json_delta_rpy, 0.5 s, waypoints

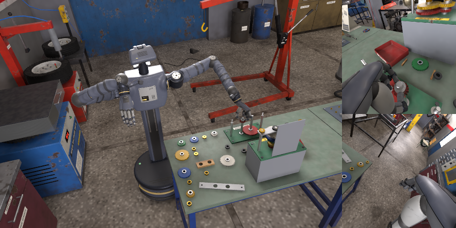R 492 -128 411, 0 0 -100, 100 0 0, 96, tips 15 -12 123, 21 106 124, 4 106 125, -13 107 122, -28 104 102. L 408 612 137, 36 -25 -90, -57 -82 0, 12, tips 17 -28 107, 18 -65 108, 6 -45 63, -10 -43 56, -22 -42 51. Base. Camera 1619 -62 1230, -79 11 -60, 21 97 -9

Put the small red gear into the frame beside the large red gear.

{"right": {"position": {"x": 0.2, "y": 0.0, "z": -0.4}}, "left": {"position": {"x": 0.0, "y": 0.1, "z": -81.5}, "rotation": {"roll": 0.0, "pitch": -0.1, "yaw": 0.0}, "grip": 0.00, "thumb": {"thumb_x": 0.5, "thumb_y": -7.1, "thumb_z": -3.7}, "index": {"index_x": 0.9, "index_y": 9.2, "index_z": -4.0}, "middle": {"middle_x": 0.0, "middle_y": 0.0, "middle_z": -0.1}, "ring": {"ring_x": -0.1, "ring_y": -0.2, "ring_z": -0.1}, "little": {"little_x": 0.5, "little_y": 0.4, "little_z": 0.3}}, "base": {"forward": -0.1, "left": 0.0, "turn_left": 0.0}}
